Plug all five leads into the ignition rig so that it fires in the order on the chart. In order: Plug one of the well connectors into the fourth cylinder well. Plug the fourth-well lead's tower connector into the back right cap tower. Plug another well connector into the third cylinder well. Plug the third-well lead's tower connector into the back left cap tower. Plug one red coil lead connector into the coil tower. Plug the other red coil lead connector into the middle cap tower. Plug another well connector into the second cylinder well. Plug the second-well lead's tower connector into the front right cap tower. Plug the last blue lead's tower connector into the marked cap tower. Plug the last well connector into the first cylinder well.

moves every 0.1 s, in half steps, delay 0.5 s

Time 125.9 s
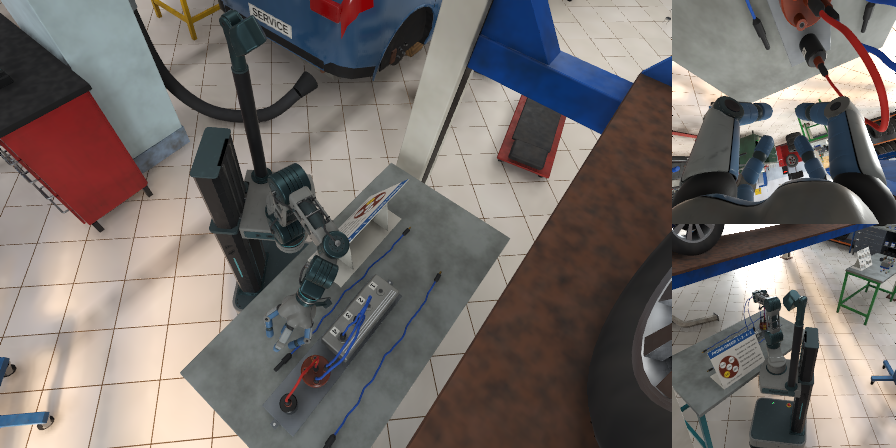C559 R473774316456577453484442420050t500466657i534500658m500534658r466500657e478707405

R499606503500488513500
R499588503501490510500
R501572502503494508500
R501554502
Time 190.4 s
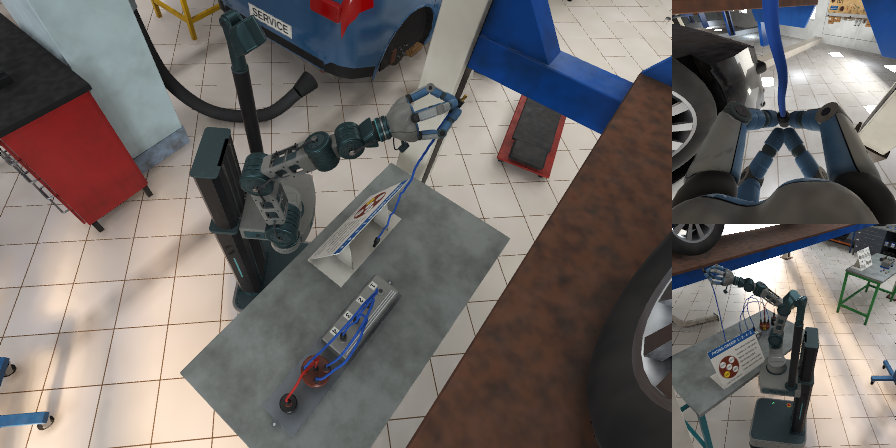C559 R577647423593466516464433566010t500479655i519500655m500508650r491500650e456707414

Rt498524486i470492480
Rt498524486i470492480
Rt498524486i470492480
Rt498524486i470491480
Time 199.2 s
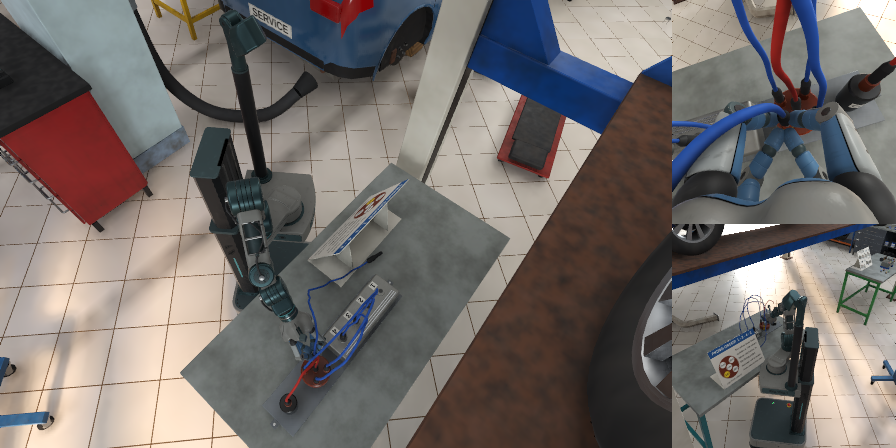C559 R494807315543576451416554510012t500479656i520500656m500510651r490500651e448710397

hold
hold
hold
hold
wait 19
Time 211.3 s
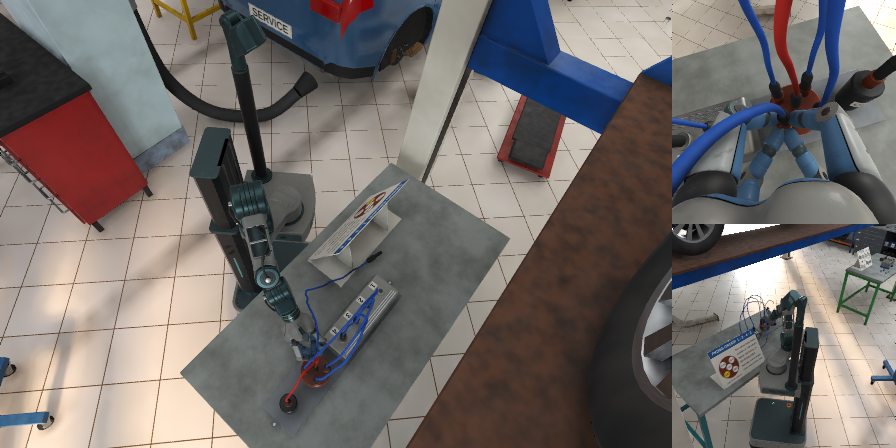C559 R495812315540576449414551508013t500479656i520500656m500510651r490500651e450711395

R501516502
R500518500
R500516500
R501518502
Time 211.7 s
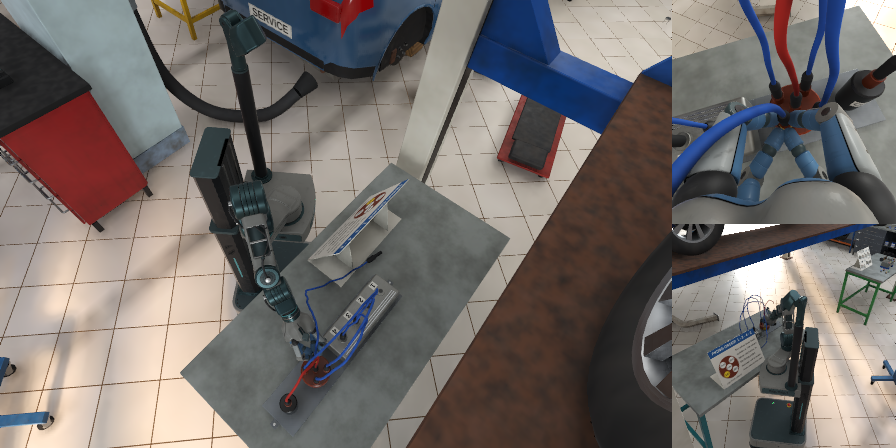C559 R495812315540576449414551508011t500479656i520500655m500509651r491500651e450711395

R501520502
R500522500
R500520500
R501522502
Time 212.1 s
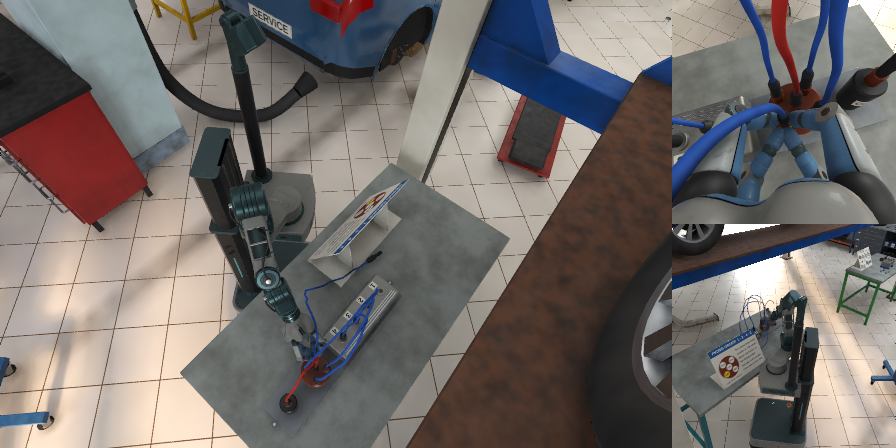C559 R495814315540575448414551508010t500480655i519500655m500508651r491500651e451711393

hold
hold
R501514502
R501508502
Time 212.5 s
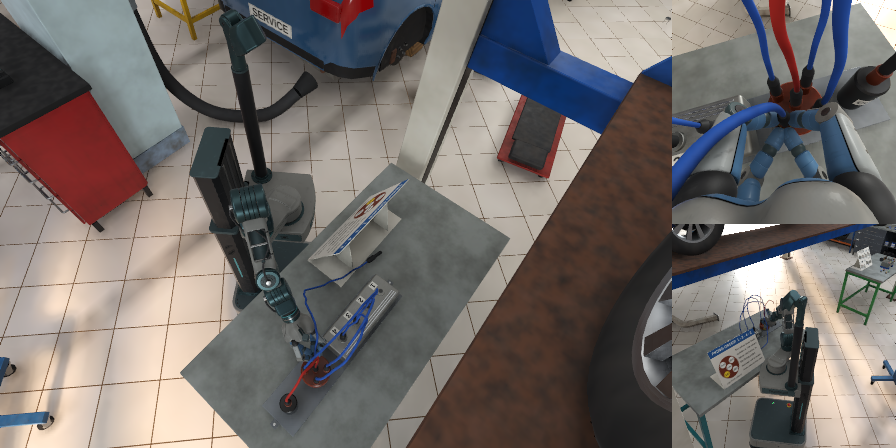C559 R495815315541575448415552508010t500480655i519500655m500508650r491500651e451712392

R501502502
R501496502
R501496502
hold
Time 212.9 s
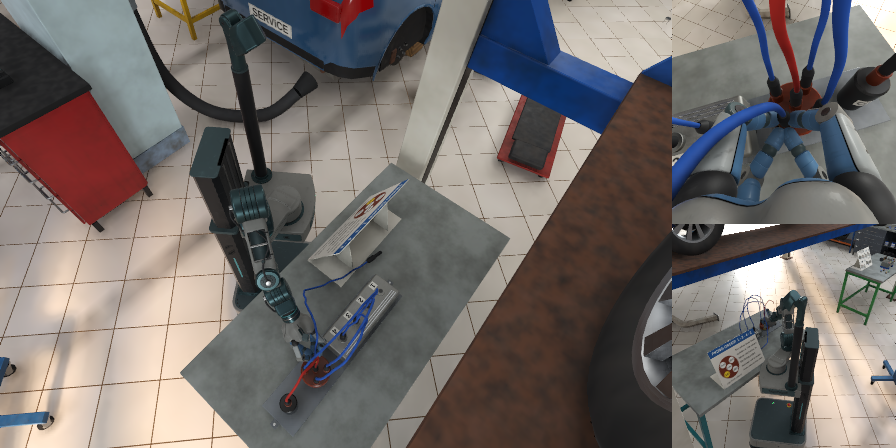C559 R495815315541574447415552507010t500480655i519500655m500508650r491500651e451712392

hold
R500498500t500522487i466500477m500480485r521500484
R500500500t500510494i482500490m500495496r506500496
Rt500496501i502500500m500514505r487500505
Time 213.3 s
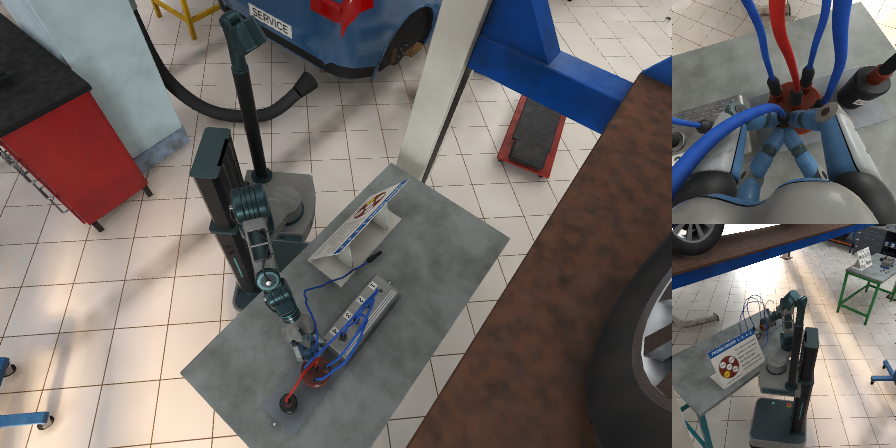C559 R495815315540576448414551508010t500480655i520500655m500508650r491500651e451712393

R501500502t500491502i510500502m500520507r480500507
R501498502t500491502i511500502m500518506
R499498503t500493501i510500502r489500503
R494502508t500496501i503500501
R491506512
R488510515499492496500i498500500
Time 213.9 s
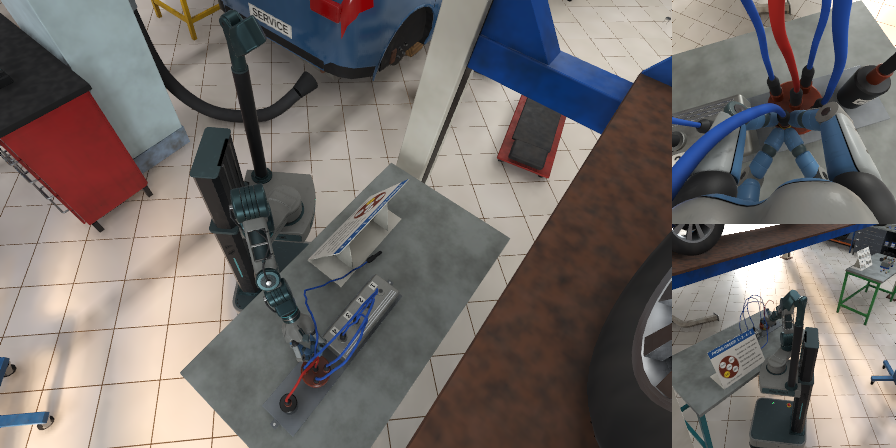C559 R495815315540576449414551508015t500478656i521500656m500512652r489500652e451712392

R485512516497486492500t500502500e465512491
R476512517497484492500
R472510516498486494500t500502499
R468512518498488494500
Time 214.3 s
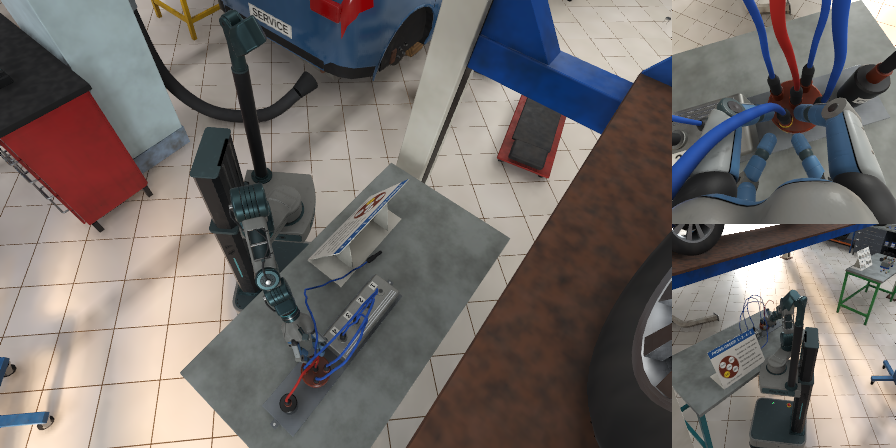C559 R494815316540576449414551508041t500469658i531500658m500529657r471500658e451711393

R464512519501492496500
R476506515
hold
hold
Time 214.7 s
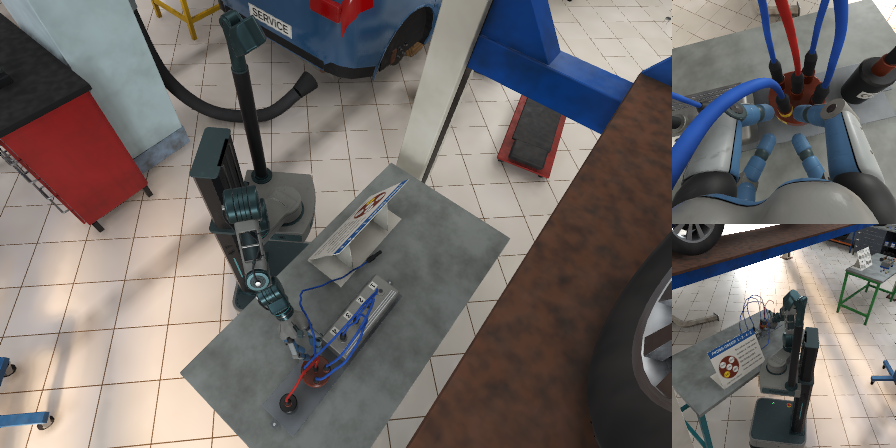C559 R491817319547574451416554501041t500469658i530500658m500529657r471500658e445713392

hold
hold
R500500500
hold
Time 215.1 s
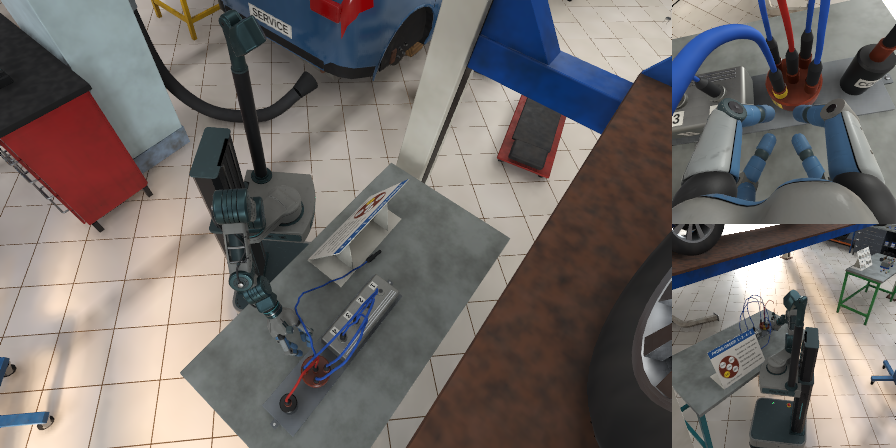C559 R485819323551572454417556496040t500470657i529500658m500529657r471500658e439714391

R497502499
hold
hold
hold
R489498493
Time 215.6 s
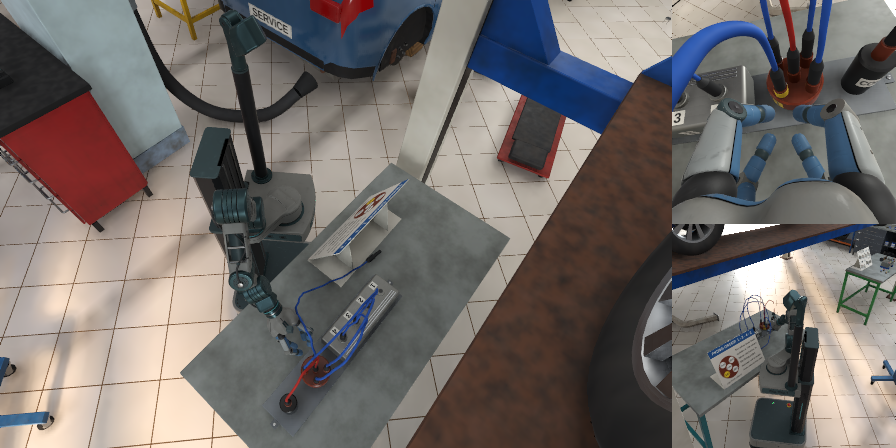C559 R485819323551572454417556496040t500470657i529500658m500529657r471500658e439714391

R478498485
R463496475
R458490472501498502500
R461462474501494504500
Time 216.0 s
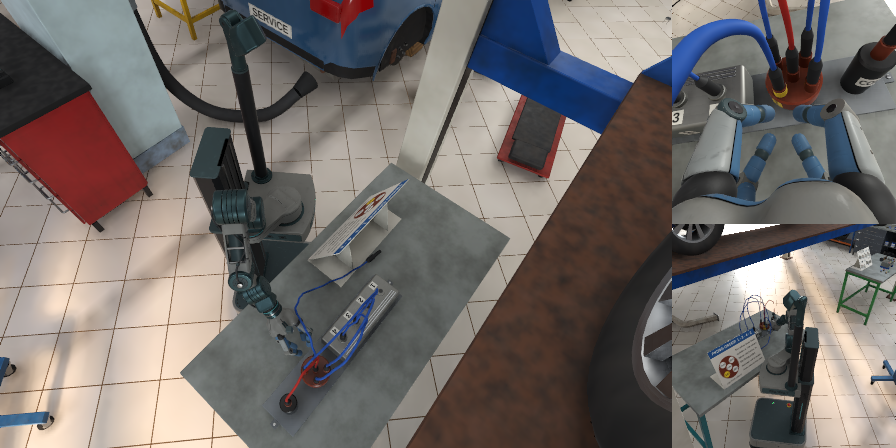C559 R485819322551572454417556496040t500470657i529500658m500529657r471500658e439715391

R469430479501490504500
R481402488502488506500
R492388496501484510500e495478553
R506384504502478512500
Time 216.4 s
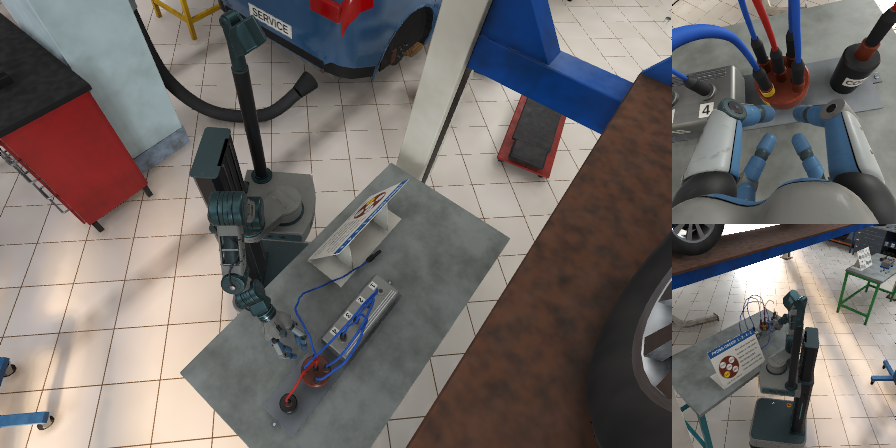C559 R479819319551572454417556496040t500470657i529500658m500529657r471500658e436715390

R513388512504474511500
R525404521505468513500
R532422529505460513500
R538444542505454513500
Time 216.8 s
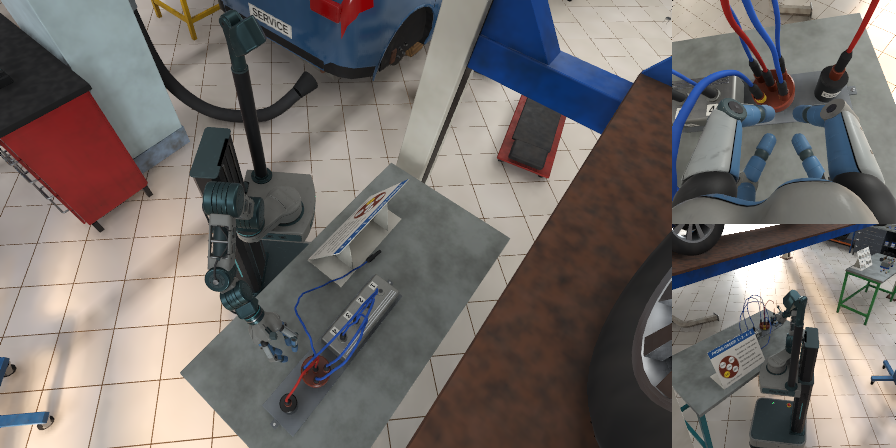C559 R473803315552575459416553490040t500470657i529500658m500529657r471500658e433713396

R542464551505452513500
R545482560504452511500
R547496566505452507500
R545508573506454504500
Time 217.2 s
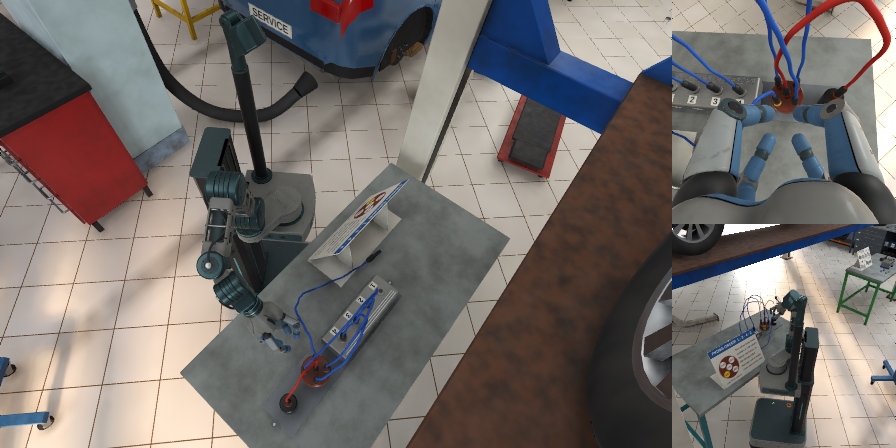C559 R476781319551581471415545473040t500470657i529500658m500529657r471500658e434710403

R545518579505456502500e508502499
R544526586504458499500
R538532588505460496500
R534542588504462492500
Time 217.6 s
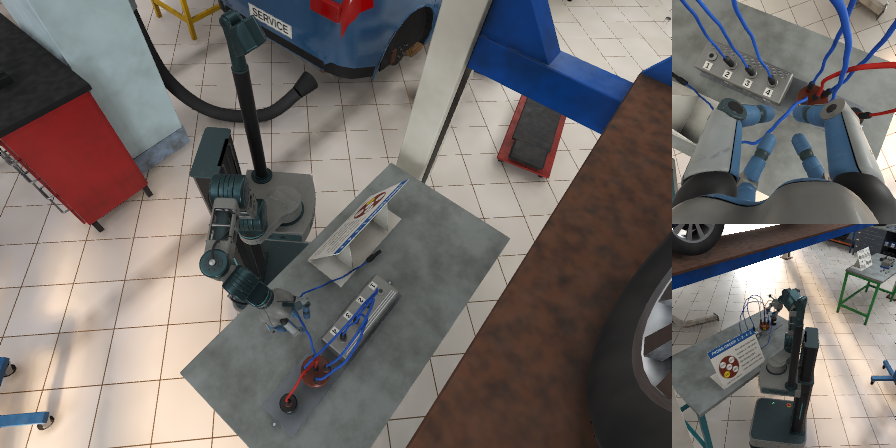C559 R484774331550586490424538447040t500470657i529500658m500529657r471500658e437710401

R531552587503466490500
R524562585501470491500
R521574577500472489500
R517590566500476489500e512500492
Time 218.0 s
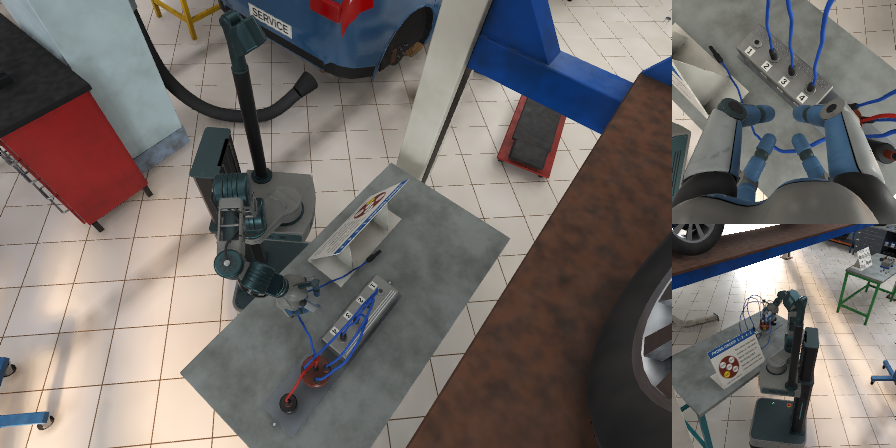C559 R493778348550586508444539427040t500470657i529500658m500529657r471500658e439710402

R513600555500480489500
R512602545499484492500
R508598540497488492500
R504584530498492494500
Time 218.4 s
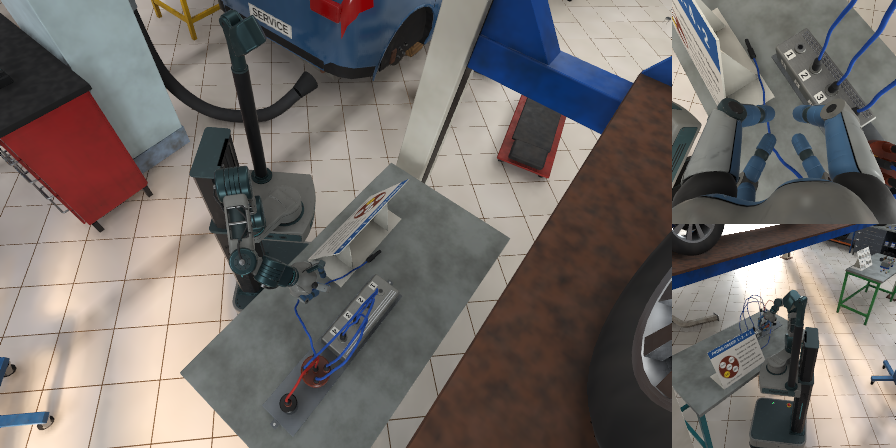C559 R500790367551583521466542416040t500470657i529500658m500529657r471500658e439709406

R505568520499494496500
R504552511
R503540508
R501522504
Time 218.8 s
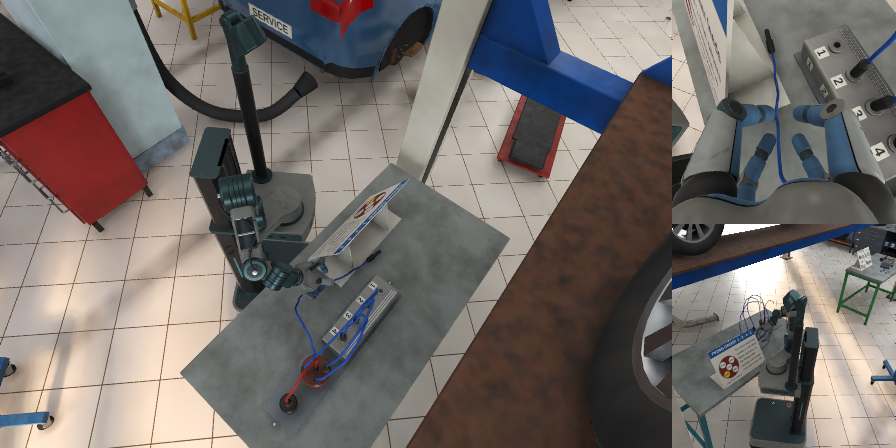C559 R503811378554579529482545412040t500470657i529500658m500529657r471500658e442710401

hold
hold
hold
hold
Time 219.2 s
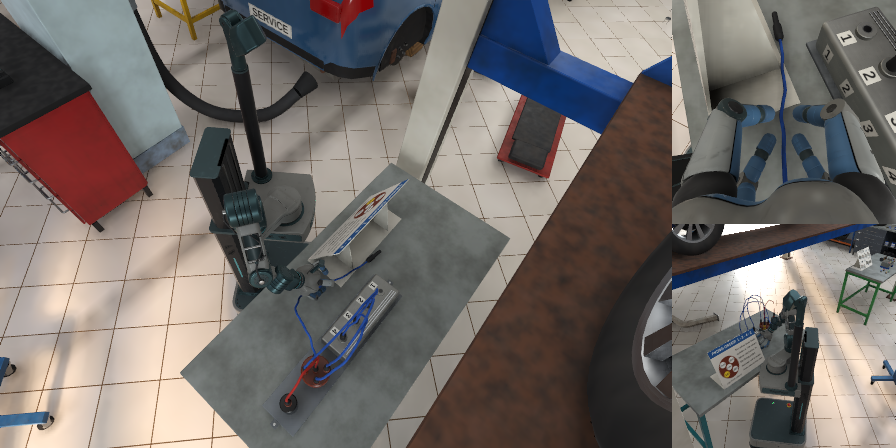C559 R504825382555578531486545412040t500470657i529500658m500529657r471500658e446715391

R503508503
R504518505
R504524505
R503524503
R504522505
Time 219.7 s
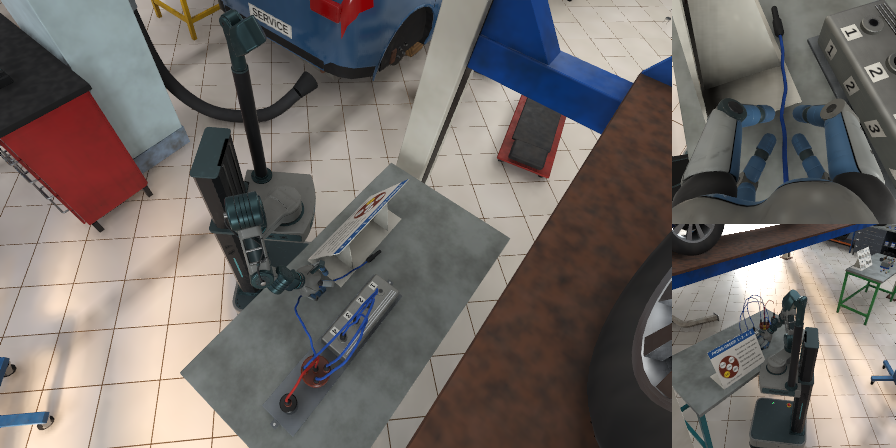C559 R504827382555578530486544411040t500470657i529500658m500529657r471500658e447716389

R504520505500502500500
R503512503
hold
hold
